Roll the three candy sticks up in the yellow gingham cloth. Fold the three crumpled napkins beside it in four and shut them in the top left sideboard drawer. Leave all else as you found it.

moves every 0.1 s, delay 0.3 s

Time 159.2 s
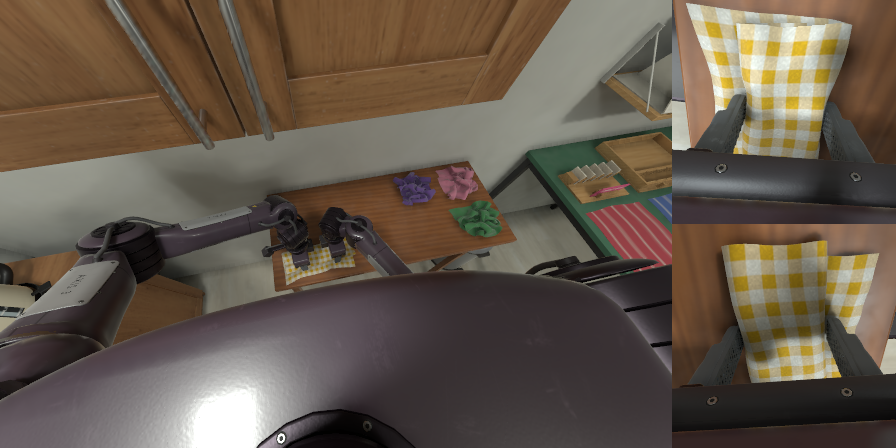C563 R498691321500600500527500404069e555623254 L470691313500600500474500596065e411590281 E488563

hold
R500499499
hold
hold
hold
hold
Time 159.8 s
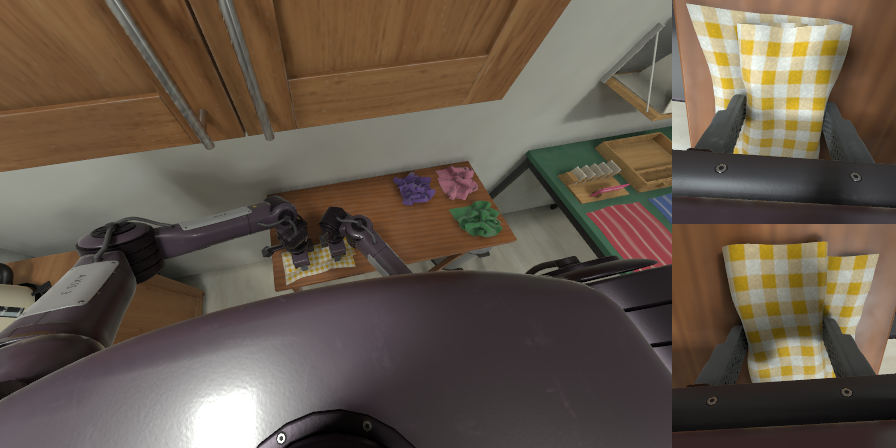C563 R498691321500600500527500404065e555623254 L470691313500600500474500596065e411590281 E488563

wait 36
R500500499500500500497 L500499499500500500497
R500500499500500500508 L500499499500500500508
hold
R500499499501500500497
hold
L501499499501500500497
R501499500500500500508
R501499500500500500497 L500500499
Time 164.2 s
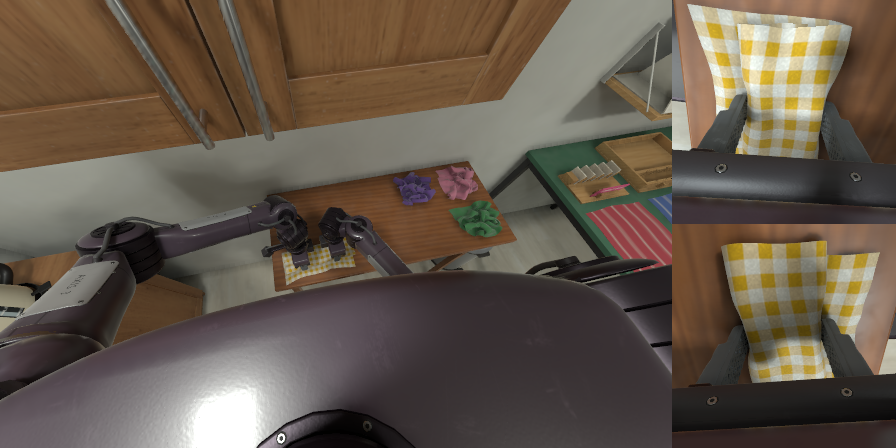C563 R498691321500600500527500404063e556623254 L470691313500600500474500596063e411590281 E488563

L500500499500500500508
R500500499
R500500499500500500509
hold
hold
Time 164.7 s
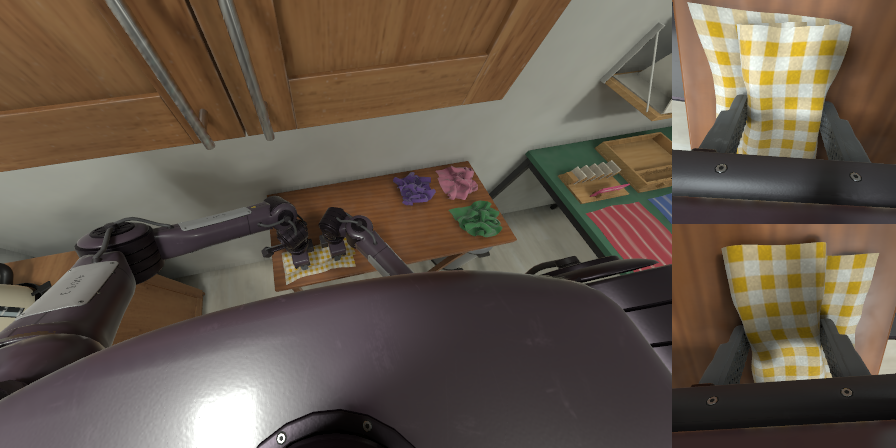C563 R498691321500600500527500404061e556623254 L470691313500600500473500596060e411590281 E488563

L500499499500500500497
L500499499500500500508
hold
Le501504497
L501499499500500500490e500513489
Le501521483
Le502523480
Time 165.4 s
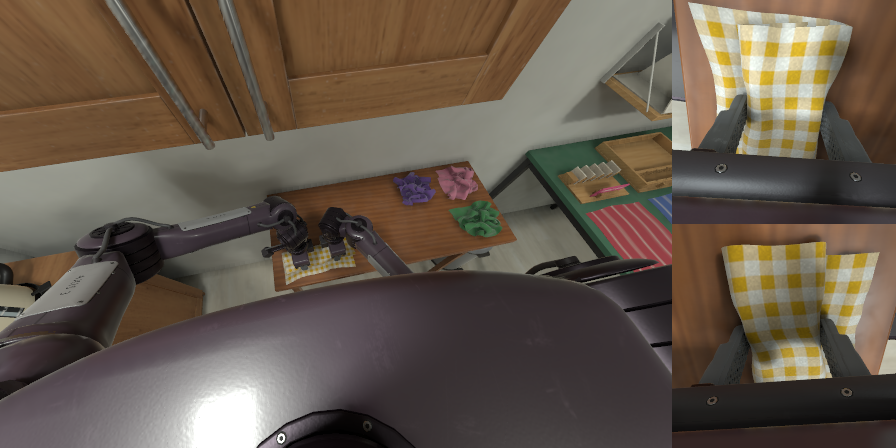C563 R498691321500600500527500404060e556623254 L470691313500600500473500596060e411590280 E488563

Le504522479
L500500499e507521479
L499500499499500500510e510521480
Le509517483
hold
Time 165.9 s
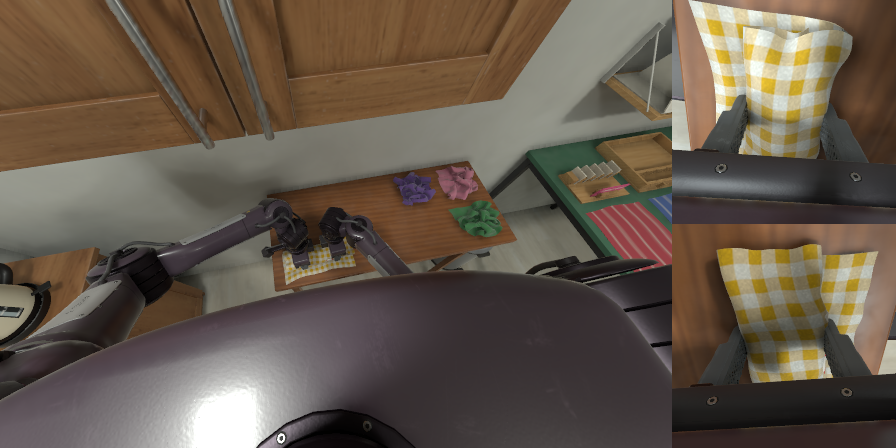C563 R498691321501600500527500404059e556623254 L470691313500600501473499596050e412602269 E488563

hold
hold
R500499499500500500503
hold
R500499499500500500505 L500499499500500500505
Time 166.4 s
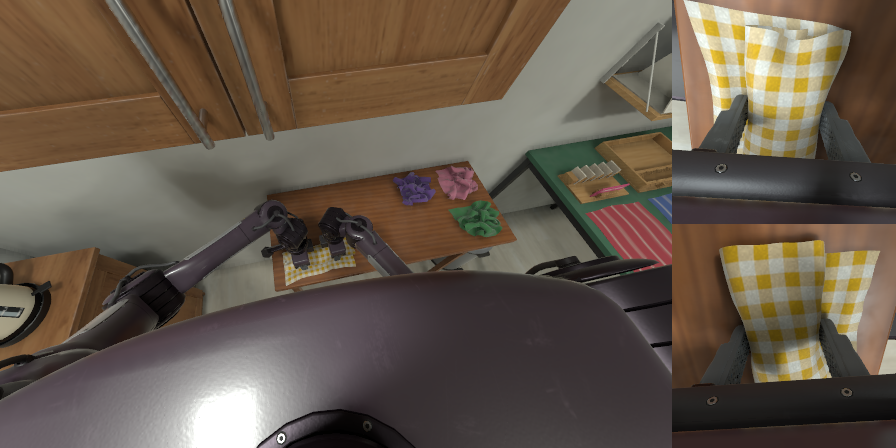C563 R498691321500600500527500404059e555623254 L470691313500600500473500596060e414606265 E488563

hold
hold
hold
hold
R500500501 L500500500
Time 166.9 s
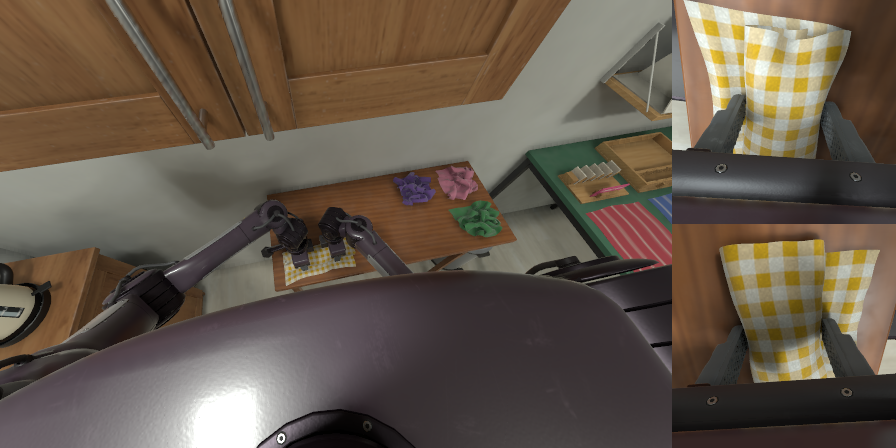C563 R498691321501600500527500404064e555623254 L470691313500600500473500596065e414606265 E488563

R500500503 L500500502
R500500505 L500499505
R499499507 L499499508
R498499510500501501500 L498500511500501500500
R498500513 L497500514
R497499517 L496499518500501500500
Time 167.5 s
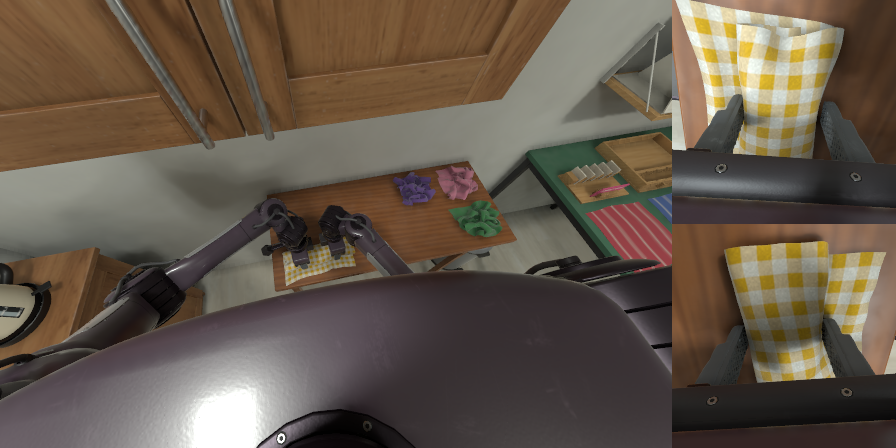C563 R497691323501600500527500404064e554623256 L470691315500600500473500596065e415606266 E488563

R496499520500501500500 L495499521
R495499524 L495499525500501500500
R495499527501501500500 L495499527
R495499529501501500500 L494499530501501500500
R494499530 L494499532
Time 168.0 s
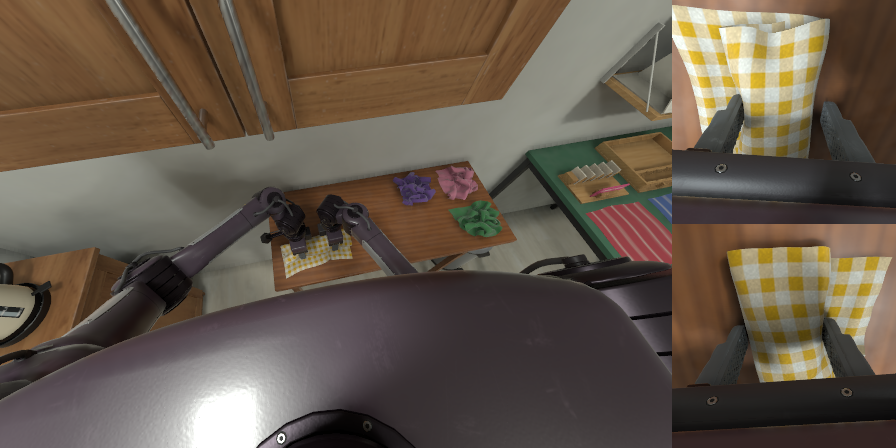C563 R496691332500600499525499403064e550622262 L468691324500600500475500597065e417604270 E488563

R494499531500501500500 L493499532500501500500
R494499532500502500500 L493499532
R493499531 L494499532501501500500
R494498530501501500500 L494498531
R495498526 L494498528501501501500
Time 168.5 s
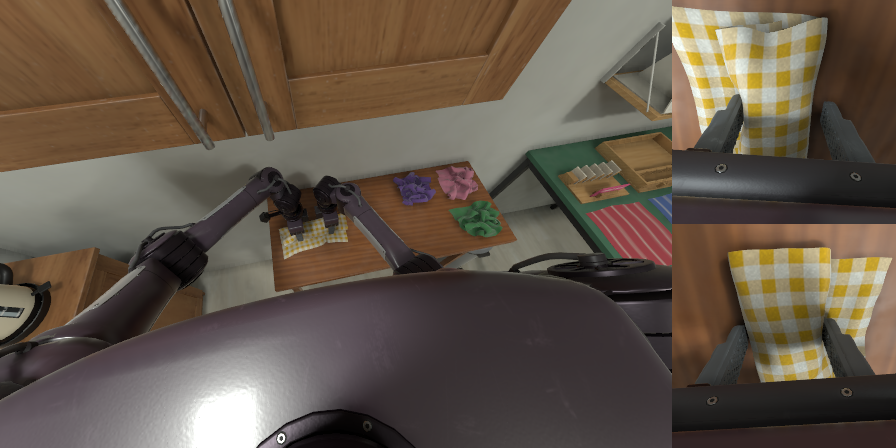C563 R492691349500600499523499403064e544618276 L464691342500600499477501597065e425598280 E488563

R496498522 L494496527502501500500e543476519
R497499518501501500500 L496497522502501500500e539478514
R497498516 L497500513500501501500e521489506
R497498514500501500500 L498501508499501501500
R497498513 L496500508
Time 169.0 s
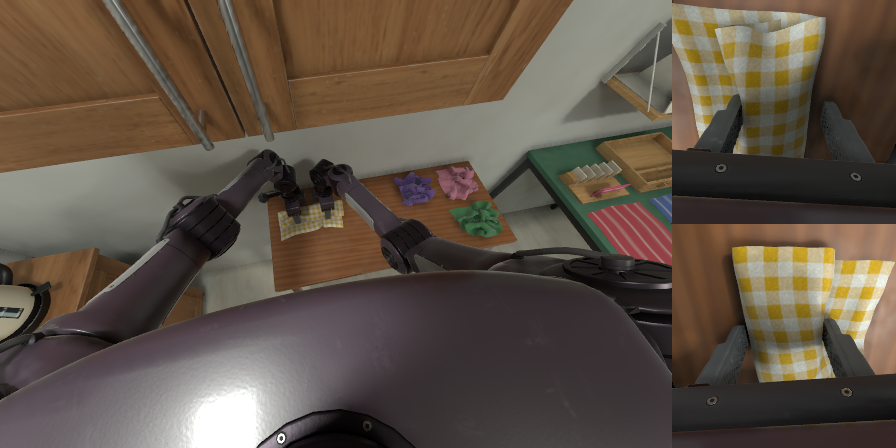C563 R489691365500600500521500402064e535606293 L461690360501600502479499598065e447585292 E488563

R497498510 L495498509
R498498507 L496497509502500501500
R500498504 L497498504501500501500e509510493
L498498497499500500500e508508494
Le504503497
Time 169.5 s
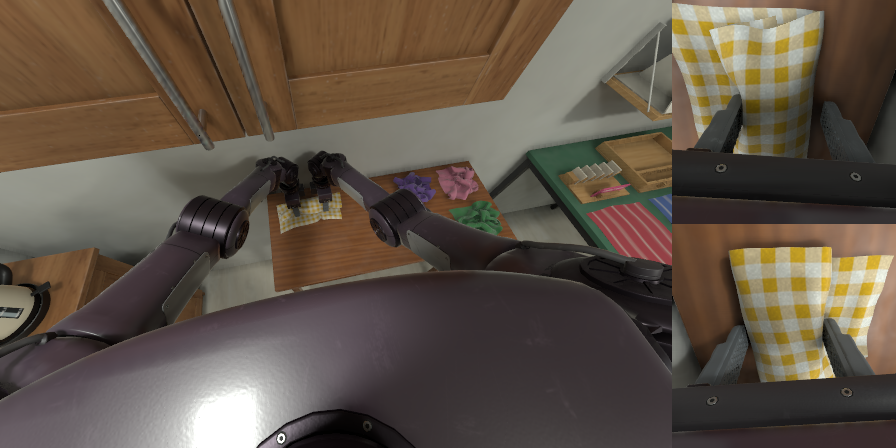C563 R487691372500600500520499402064e530597302 L460691366500600500479500598065e448586291 E488563

R502497496 L499497496
hold
hold
hold
R502497496500500500505 L500497496501500500504
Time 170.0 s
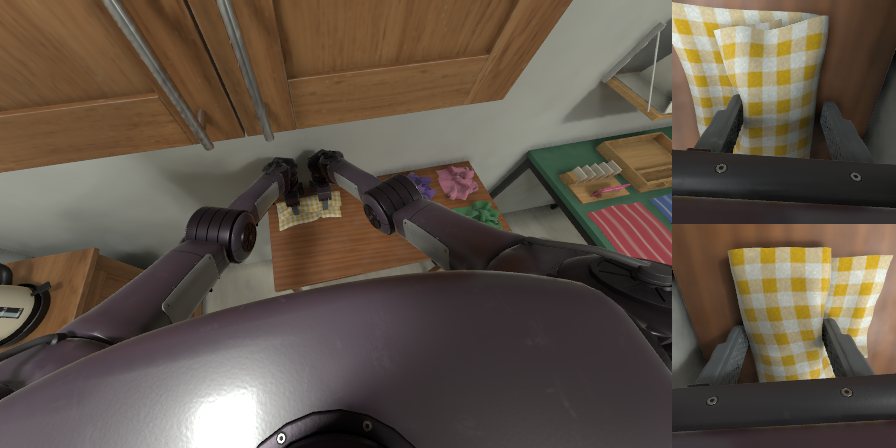C563 R487691373500600500521500402064e526590305 L459691367500600499479501598065e451589289 E488563

R502496495500500500509 L500496496501500500509
L499496494
R502496494 L499496494
R502492495 L499493495
R502489495 L500489496
R502486495 L500486495
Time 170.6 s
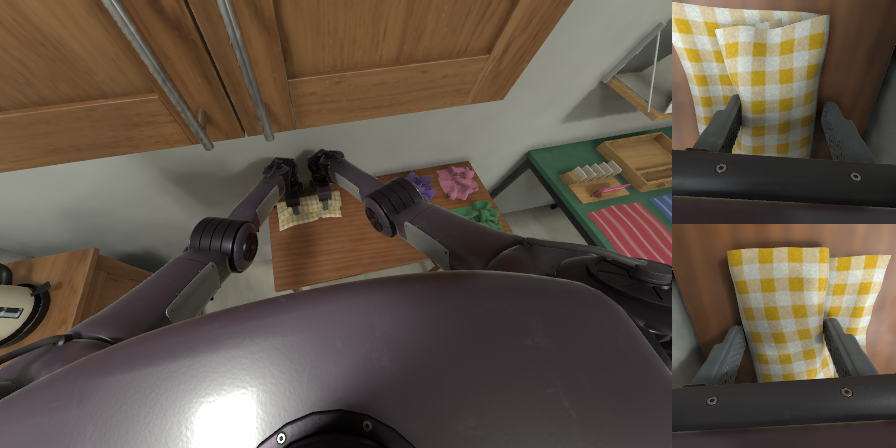C563 R487691373500600500521499402073e528593304 L459691367500600500479500598074e450596285 E488563

R502484495e506512491 L500484495
R502486496e503508493 L500486496
R500489497e500501498 L500490497
Re499497502 L500495498
R500498499
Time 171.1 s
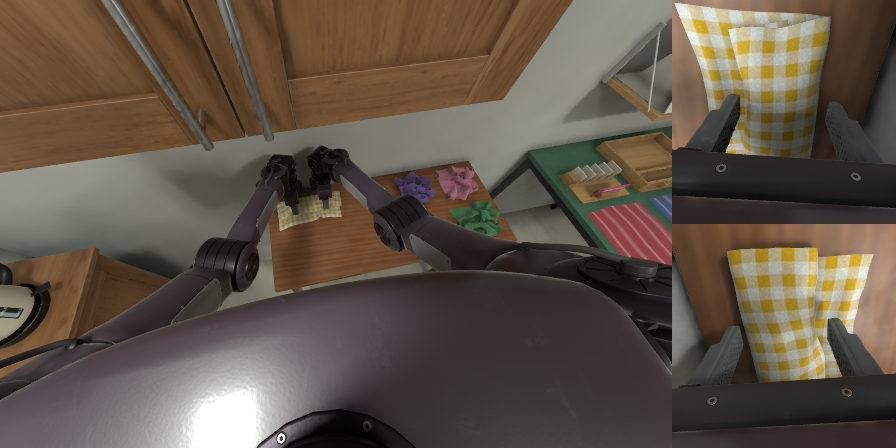C563 R487685372500600500521500402073e532600299 L459685366500600500479500598074e450602279 E488563

hold
R500498498501500500495 L500498499500500500495
hold
R501499498
hold
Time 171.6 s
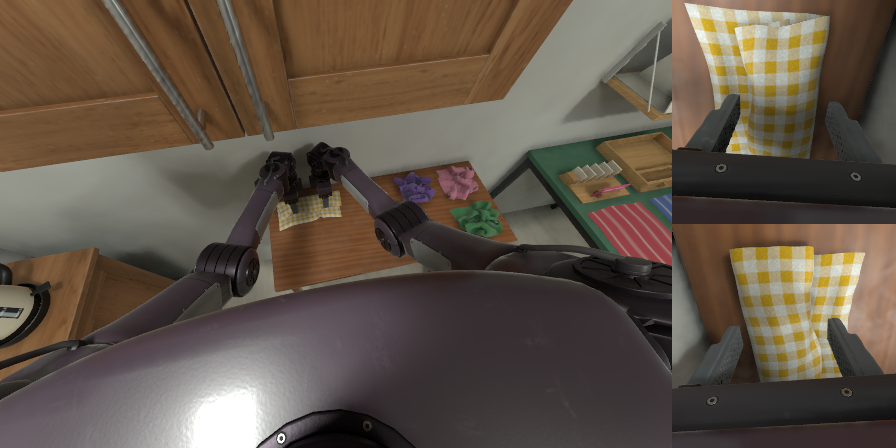C563 R487683371500600500520500402073e533602298 L459683365500600500479500598074e450603278 E488563

R500499499500500500495
L499499499500500500495
hold
L500499498500500500497
R501499498500500500495 L500499498500500500495
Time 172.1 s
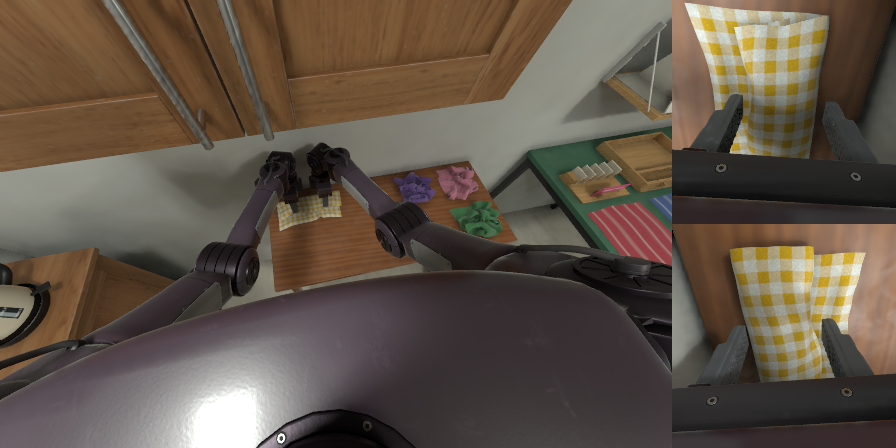C563 R487683372500600500521500402063e533602298 L459683366500600500479500598069e450603278 E488563

R501499499 L500499498500500500495
R500499500500500501495 L500499499500500500495
R500499500 L500500500500500500495
R500499499500500500495 L500499500500500500495
R500499499 L500498499500500500495
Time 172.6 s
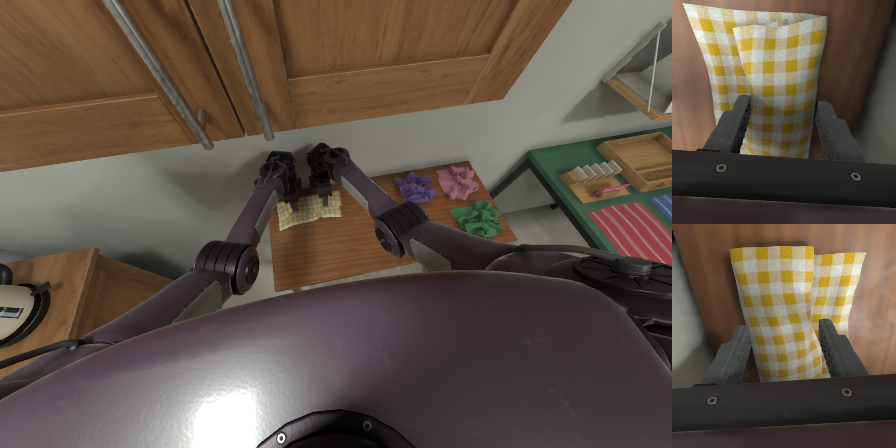C563 R487683372500600500521500402053e533601299 L459683366500600500480500598054e450602279 E488563

R501499499500500500495 L499498498500500500495
R501498498 L499499498501500500495
R501498498500500500495 L500499498501500500495
R501499498 L500499498500500500495
R500499499500500500495 L500499499500500500495
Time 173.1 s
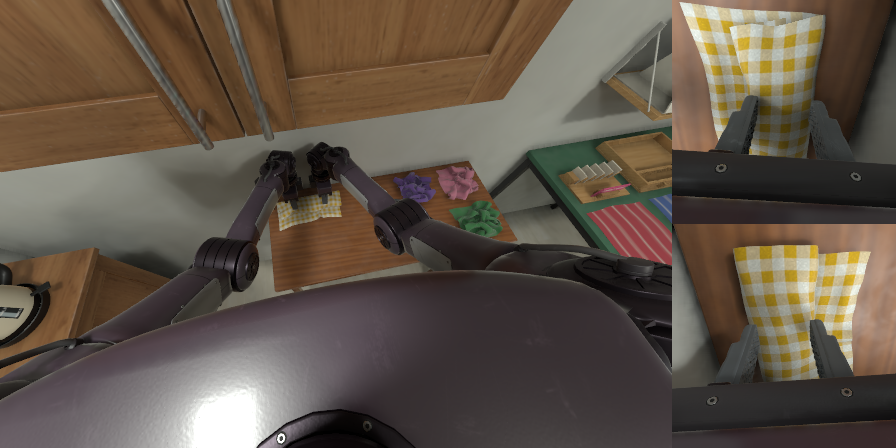C563 R487683372500600500520500402043e532600299 L459683366500600500480500598041e450601279 E488563

L500499499500500500495
R500499498501500500495 L500498498500500500495
L500498498500500500495
R501498497500500500495 L500499497500500500495
R501498498 L500498498500500500496
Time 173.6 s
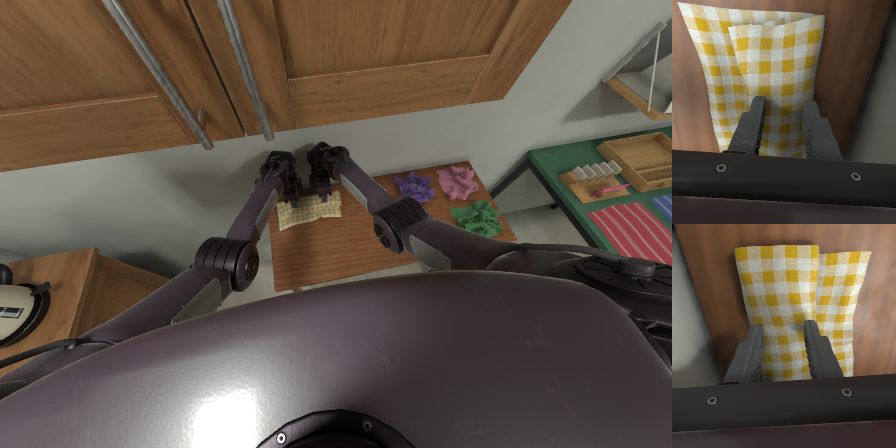C563 R487683373500600500521500402028e532600299 L459683367500600500480500598029e450601280 E488563

hold
hold
hold
R501500498 L500501498
R501503498 L500503498
